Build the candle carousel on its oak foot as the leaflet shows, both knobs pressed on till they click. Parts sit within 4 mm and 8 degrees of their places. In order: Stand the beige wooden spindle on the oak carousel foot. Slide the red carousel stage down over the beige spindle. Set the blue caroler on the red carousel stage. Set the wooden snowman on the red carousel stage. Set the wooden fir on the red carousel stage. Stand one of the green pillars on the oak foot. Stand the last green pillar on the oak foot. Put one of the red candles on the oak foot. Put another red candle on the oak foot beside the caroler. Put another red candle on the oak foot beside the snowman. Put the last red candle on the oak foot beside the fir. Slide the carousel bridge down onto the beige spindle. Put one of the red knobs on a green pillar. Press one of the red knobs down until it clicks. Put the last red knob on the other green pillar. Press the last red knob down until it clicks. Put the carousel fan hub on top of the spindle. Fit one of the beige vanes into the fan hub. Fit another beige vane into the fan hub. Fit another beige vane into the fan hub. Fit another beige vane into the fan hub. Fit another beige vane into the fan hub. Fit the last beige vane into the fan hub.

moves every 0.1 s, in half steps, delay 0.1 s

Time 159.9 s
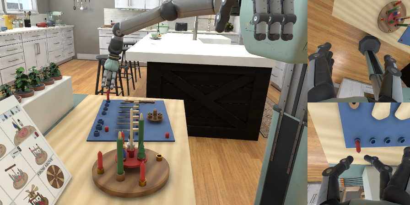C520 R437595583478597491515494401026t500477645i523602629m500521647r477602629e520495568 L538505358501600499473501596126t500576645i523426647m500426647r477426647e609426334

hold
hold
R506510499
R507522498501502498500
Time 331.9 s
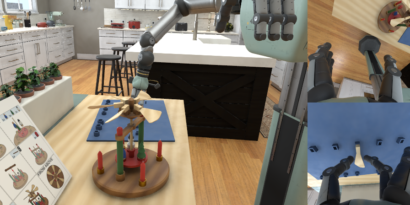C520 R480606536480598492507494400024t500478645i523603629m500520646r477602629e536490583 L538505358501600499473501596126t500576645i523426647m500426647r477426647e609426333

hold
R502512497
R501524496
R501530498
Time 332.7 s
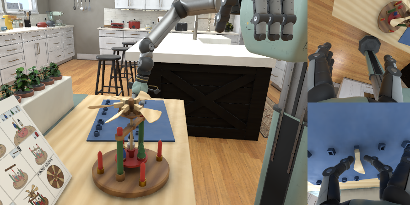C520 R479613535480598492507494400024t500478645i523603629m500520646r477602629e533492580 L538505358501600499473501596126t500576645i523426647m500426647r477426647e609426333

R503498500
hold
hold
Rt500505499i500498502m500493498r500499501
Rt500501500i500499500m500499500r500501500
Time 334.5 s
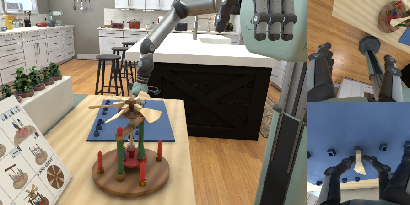C520 R479614536479598493507494400018t500482645i523602629m500517647r477603629e533493580 L538505358501600499473501596126t500576645i523426647m500426647r477426647e609426333

Rt500506500m500494500
Rt500501500m500494500
Rt500502499m500498499
Rt500513494i500498502m500481491r500497503
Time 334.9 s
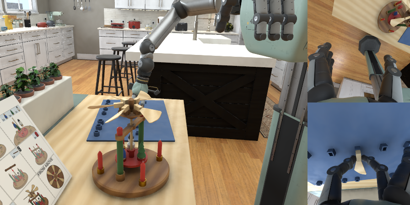C520 R479614536479598493507494400009t500486646i523602629m500512648r477603629e533493580 L538505358501600499473501596126t500576645i523426647m500426647r477426647e609426333

Rt500524487i500495504m500467479r500494505
Rt500531481i500494505m500458469r500494505
Ri500494505m500459470r500494505
Rt500529483i500494505r500494505
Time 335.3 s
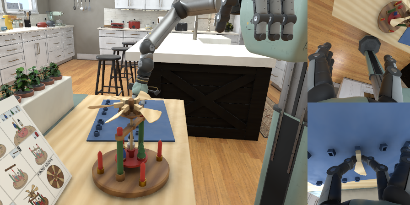C520 R479614536479598493507494400005t500488644i523598633m500511646r477597634e533493580 L538505358501600499473501596126t500576645i523426647m500426647r477426647e609426333

Ri500493505r500494505
Ri500493504r500494504
Ri500493504r500496503
R503494500i500493504r500497502
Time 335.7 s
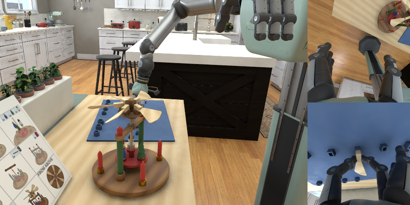C520 R479614536479598493507494400005t500488644i523589639m500511646r477590639e533493580 L538505358501600499473501596126t500576645i523426647m500426647r477426647e609426333

R503480500i500493504r500497502
R500462500i500493504r500499501
R501440498i500493503r500499501
R504422498
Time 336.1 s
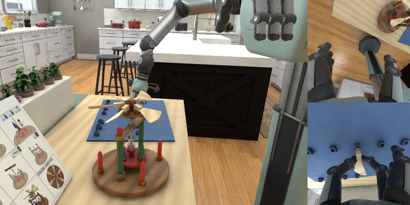C520 R479608536479598493507494400005t500488644i523582643m500511646r477589640e535491582 L538505358501600499473501596126t500576645i523426647m500426647r477426647e609426333

R504400495r500500499
R502388491501498498500
R501388488501488498500i500500501r500499500
R502400484500474500500r500494503
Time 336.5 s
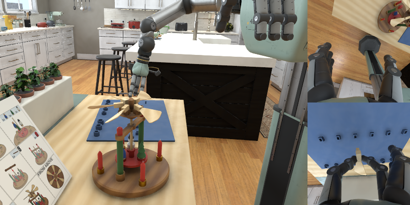C520 R479587534479597492509494401005t500488644i523578645m500511646r477587640e542487587 L538505358501600499473501596126t500576645i523426647m500426647r477426647e609426333

R502412481500458500500
R503422480501448498500i500499500r500494503
R505428474500446500500r500495502
R506432466500446500500e486480492
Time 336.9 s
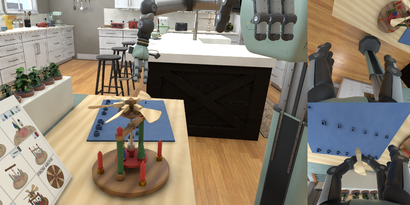C520 R480568530483597486540494409005t500488644i523577645m500511646r477581644e545484588 L538505358501600499473501596126t500576645i523426647m500426647r477426647e608426333

R506436459500444500500e478474486
R505440451500444500500
R508450440500444500500
R511462433501444498500
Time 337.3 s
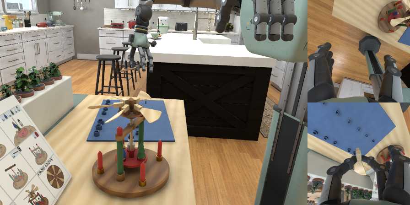C520 R481555521489597480574494433005t500488644i523577645m500511646r477578645e541479586 L538505358501600499473501596126t500576645i523426647m500426647r477426647e608426333

R512476429498446499500
R510486424498446499500
R510490424500444500500
R510490424500444500500e444468445
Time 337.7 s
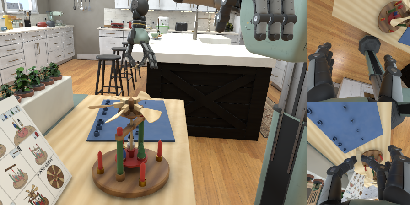C520 R483550505499597477595494469005t500488644i523577645m500511646r477578645e531474579 L538505358501600499473501596126t500576645i523426647m500426647r477426647e608426333

R511490423498446499500e448458440
R513488424497446500500
R513490424498444499500
R511490426498446499500
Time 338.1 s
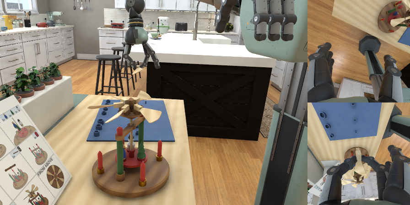C520 R485548488509597478599493511005t500488644i523577645m500511646r477578645e520467566 L538505358501600499473501596126t500576645i523426647m500426647r477426647e609426333

R511490423498446499500e454474419
R511490423499444502500e461458412
R511490426499446502500e468458407
R511490426500446500500e470468404
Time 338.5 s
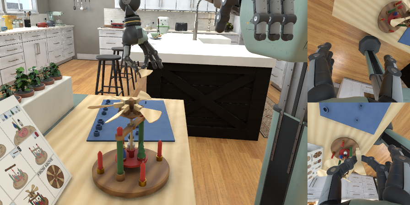C520 R487547474517597483588493546005t500488644i523577645m500511646r477578645e510461549 L538505358501600499473501596126t500576645i523426647m500426647r477426647e609426333

R513490424498446499500
R513490424498446499500
R511492426500446500500
R510490424499444502500
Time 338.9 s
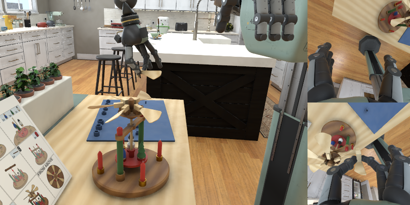C520 R490545455523597492558492581005t500488644i523577645m500511646r477578645e505455528 L538505358501600499473501596126t500576645i523426647m500426647r477426647e609426333

R511492426499444502500
R514494425500446500500
R514500425500446500500
R512506429500446500500
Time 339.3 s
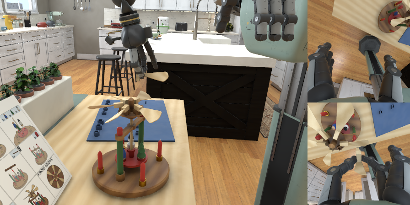C520 R491543440525597501524492597005t500488644i523577645m500511646r477578645e505451504 L538505358501600499473501596126t500576645i523426647m500426647r477426647e609426333

R510518434500450500500
R510528444500456500500t500528484m500458469r500499501
R508540463500472500500
R505544481
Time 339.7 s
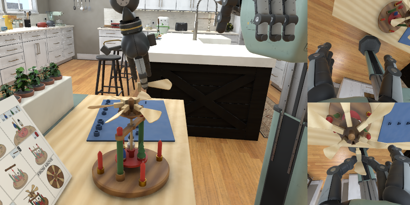C520 R494548424523597512484492598005t500488644i523577645m500511646r477578645e510451481 L539505357501600500473501596126t500576645i523426647m500426647r477426647e609426333

R502530497497500500500
R503514502
hold
hold
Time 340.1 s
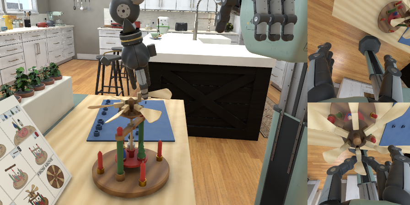C520 R494554422523597511482492598005t500488644i523577645m500511646r477578645e510455478 L538505358501600499473501596126t500576645i523426647m500426647r477426647e609426333

R502498501
hold
R502500504
R504502505504500501500
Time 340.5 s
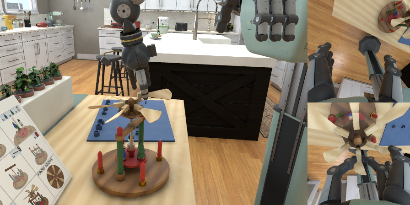C520 R494554422522597511482492598005t500488644i523577645m500511646r477577645e510456477 L539505357501600500473501596126t500576645i523426647m500426647r477426647e609426333

R505506504507500500500
R504508501
R503506502503500500500
R502502504
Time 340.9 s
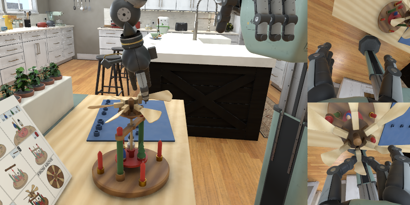C520 R494556422522596515483489598005t500488644i523577645m500511646r477577645e511456475 L539505358501600500473501596126t500576645i523426647m500426647r477426647e609426333

hold
hold
hold
hold
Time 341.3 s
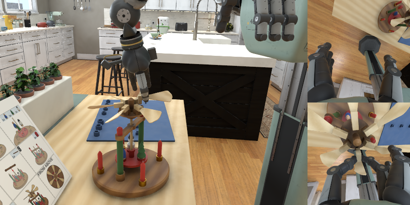C520 R494556423523596515482489598005t500488644i523577645m500511646r477577645e511457474 L538505358501600500473501596126t500576645i523426647m500426647r477426647e609426333

R502498501
hold
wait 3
R504500505
R504500508
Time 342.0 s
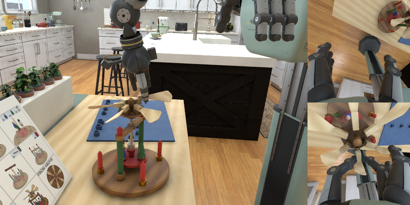C520 R494556422523596515482489598005t500488644i523577645m500511646r477577645e511457474 L538505358501600500473501596126t500576645i523426647m500426647r477426647e609426333

R502498507
hold
hold
hold
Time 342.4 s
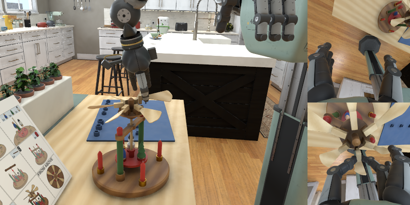C520 R494556423523596515482489598005t500488644i523577645m500511646r477577645e511457475 L538505358501600500473501596126t500576645i523426647m500426647r477426647e609426333

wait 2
R502504501
R501510498
R502512501
R502510501
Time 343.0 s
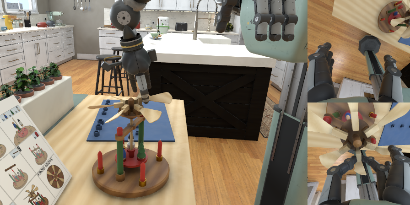C520 R494558422523596515482488598005t500488644i523577645m500511646r477577645e511458474 L538505358501600500473501596126t500576645i523426647m500426647r477426647e609426333

R502506504
R502502504
hold
hold
hold
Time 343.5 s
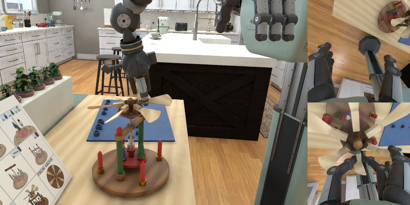C520 R494559422523596515482488598005t500488644i523577645m500511646r477577645e510459474 L538505358501600500473501596126t500576645i523426647m500426647r477426647e609426333

R500504503498500499500
R500508503
R500508503
R500506503t500521489m500466478
Rt500508497m500487495
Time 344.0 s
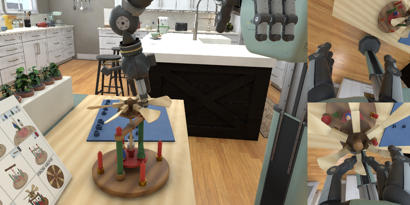C520 R494560422523596515482489598005t500488644i523577645m500511646r477577645e510460474 L538505358501600500473501596126t500576645i523426647m500426647r477426647e609426333

Rt500499500m500500501
Rm500501500
hold
Rt500500499m500500499
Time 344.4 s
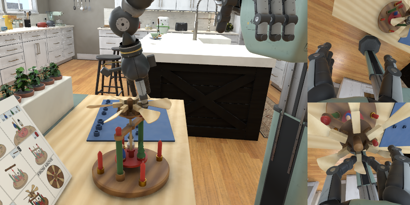C520 R494561422523596515482489598008t500487645i523577645m500513647r477577645e510460473 L539505358501600500473501596126t500576645i523426647m500426647r477426647e609426333

Rt500497499m500502499
Rt500495499m500503499
Rt500495500m500503499
Rt500497501i500508496r500508496
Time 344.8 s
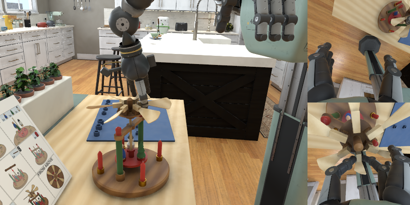C520 R494561422523596515482489598013t500484644i523577645m500515646r477577645e510460473 L538505358501600500473501596126t500576645i523426647m500426647r477426647e609426333

Ri500514492m500501501r500514492
Ri500514492m500501501r500514492
Ri500513492r500513491
Ri500510494r500512491
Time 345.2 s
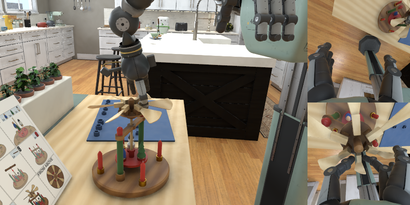C520 R494561422523596515482489598018t500481645i523588639m500517647r477589640e510460474 L538505358501600500473501596126t500576645i523426647m500426647r477426647e609426333

Ri500508494r500510492
R503496502t500498500i500506495m500501500
R503480502t500497500i500504497m500503500r500504497
R502462504t500497500
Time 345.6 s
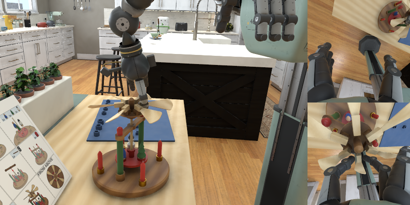C520 R494561422523596515482489598019t500481645i523598633m500518647r477601631e510460474 L538505358501600500473501596126t500576645i523426647m500426647r477426647e609426333

R502446504
R501438508
R495438536t500496500m500504500
R486448567t500492500m500507500
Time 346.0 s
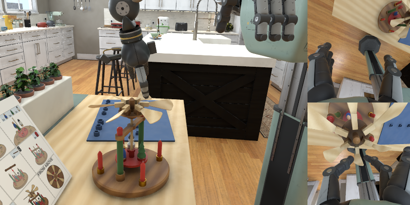C520 R494550423523596515483489598024t500478645i523602630m500520647r477603629e512453475 L539505358501600500473501596126t500576645i523426647m500426647r477426647e609426333

R477468596t500489500m500510500
R474488613t500488500m500511500
R473498618501500498500t500488500m500512500
R474502616t500488500m500512500
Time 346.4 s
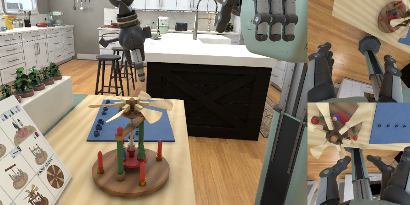C520 R489543441523596514482490598043t500469645i523602629m500529647r477603629e509446492 L538505358501600500473501596126t500576645i523426647m500426647r477426647e609426333

R477502613t500487500m500512500
R477502609t500487500m500512500
R480502595t500487500m500512500
R483502578t500487500m500512500
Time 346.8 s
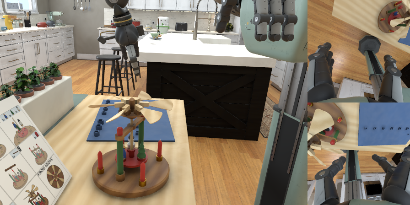C520 R483544466524596514482490598070t500456645i523602629m500543647r477603629e508444511 L538505358501600500473501596126t500576645i523426647m500426647r477426647e609426333

R490500553t500487500m500512500
R494500531t500487500m500512500
R499500514t500488500m500512500
Rt500487499m500512499
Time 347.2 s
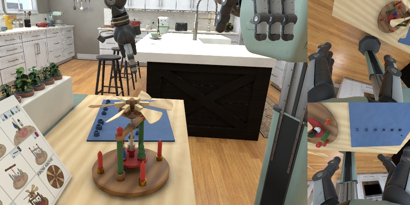C520 R480544478524596515482490598099t500441645i523602629m500558647r477603629e508443519 L538505358501600499473501596126t500576645i523426647m500426647r477426647e609426333

R502498501t500488500m500511499
Rt500490499m500509499
Rt500494500m500505500
hold
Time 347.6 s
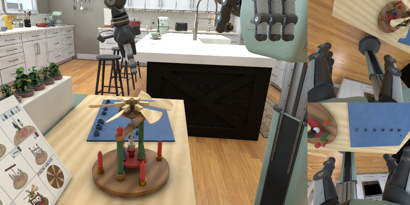C520 R480544478524596515482489598126t500427645i523602629m500572646r477603629e508443520 L538505358501600500473501596126t500576645i523426647m500426647r477426647e609426333

hold
hold
hold
R503498500
hold
